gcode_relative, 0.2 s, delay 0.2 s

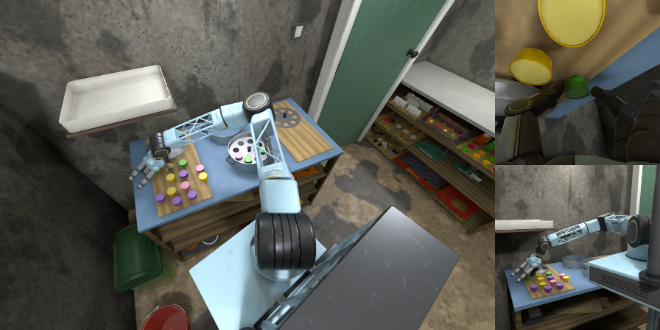R 818 181 47, 40 28 -87, -36 92 13, 50, tips 0 -38 176, 30 125 157, 0 35 178, -30 125 157. Camera -1 158 919, 48 -37 -80, -61 -79 0

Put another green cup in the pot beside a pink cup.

G91 G1 X0.0 Y0.0 Z0.0 A0.0 B0.0 C0.0 S44.2
M100 (index) 0.0 1.2 -0.3
M100 (middle) 0.0 0.5 -0.6
M100 (ring) 0.0 0.3 1.0
